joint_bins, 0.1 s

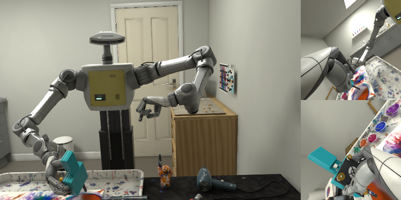R joints 40 36 -55 89 20 -21 147, 761 -33 990, 27 96 -9, 83 -28 -49, 86, tips 10 1 134, 26 104 137, 7 102 136, -10 103 132. L joints 92 80 -119 101 14 55 58, 564 221 1150, 0 -57 -82, 0 82 -57, 0, tips 23 -48 86, 19 -52 135, 7 -47 80, -11 -43 71. Torso joints 797. Base. Camera 1649 283 1437, -98 -2 -18, -1 100 -4

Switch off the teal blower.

131 129 125 129 130 126 127 175 128 128 128 128 128 128 128 128 128 128 128 128 128 128 128 128 128 128 128 0 128 128 128 128 128 128 128 128 128 128 128 128 128 128 128 128
